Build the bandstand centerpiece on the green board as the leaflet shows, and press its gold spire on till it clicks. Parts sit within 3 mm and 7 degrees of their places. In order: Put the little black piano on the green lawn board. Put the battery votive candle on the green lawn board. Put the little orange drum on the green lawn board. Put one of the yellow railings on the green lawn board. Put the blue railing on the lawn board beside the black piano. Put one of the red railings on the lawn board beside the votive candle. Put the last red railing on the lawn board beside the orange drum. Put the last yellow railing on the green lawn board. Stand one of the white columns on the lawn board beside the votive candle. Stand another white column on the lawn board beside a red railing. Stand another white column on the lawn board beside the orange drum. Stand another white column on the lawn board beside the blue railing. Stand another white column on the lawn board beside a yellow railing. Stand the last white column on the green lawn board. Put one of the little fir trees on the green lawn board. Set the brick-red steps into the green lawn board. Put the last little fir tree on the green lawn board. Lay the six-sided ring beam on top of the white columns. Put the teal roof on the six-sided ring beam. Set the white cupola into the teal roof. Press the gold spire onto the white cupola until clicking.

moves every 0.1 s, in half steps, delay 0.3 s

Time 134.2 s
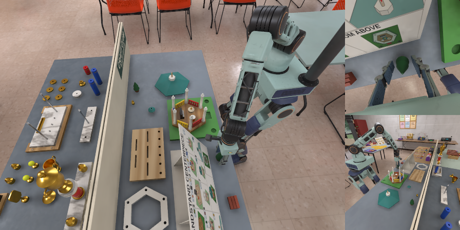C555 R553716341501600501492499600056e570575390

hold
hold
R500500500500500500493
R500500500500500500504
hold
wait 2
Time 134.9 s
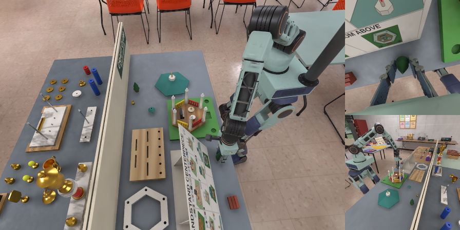C555 R553716341501600501492499600038e570575390

hold
R500488500e495494509
R498476505
R497468530503500501500
R497466563504500500500
R495476596507500501500
R494490616511500499500
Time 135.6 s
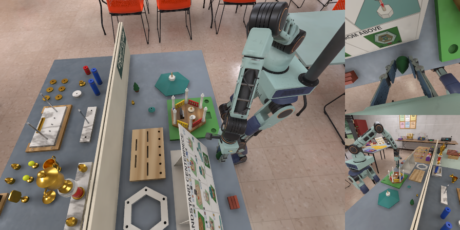C555 R553712342500600501492499600038e570573392

R495502618511500499500
R492506608511500499500
R495506582509500500500
R497504555
R500502527
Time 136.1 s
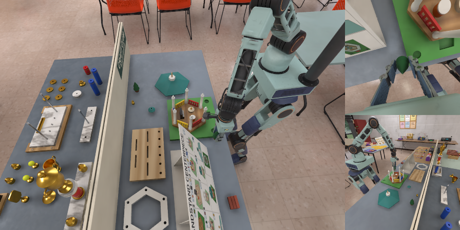C555 R552708366500600507492493599038e571563403

hold
hold
hold
R500506500
R500512500
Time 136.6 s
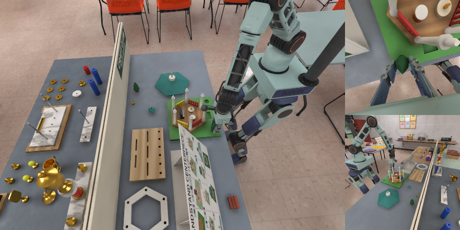C555 R551709380500599511492489599038e571561406

R501510497
R501506497
R499504498498500501500e493502508
R499504498494500501500e492500515
R499504503486500498500e490496525
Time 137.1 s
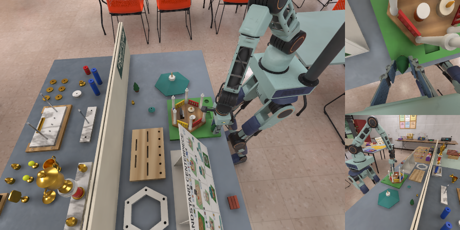C555 R551711379500599511492489599038e571562405

R498504505483500497500
R500502504488500499500
hold
R500500500
hold
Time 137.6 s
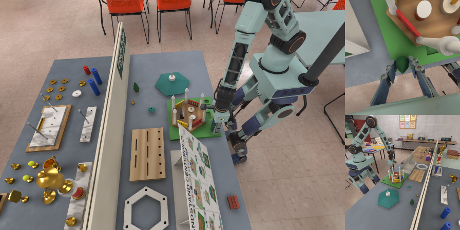C555 R551712380501600501492499600038e568561410

hold
hold
R500504500
R500510500
R500510500
R500506500500500500511
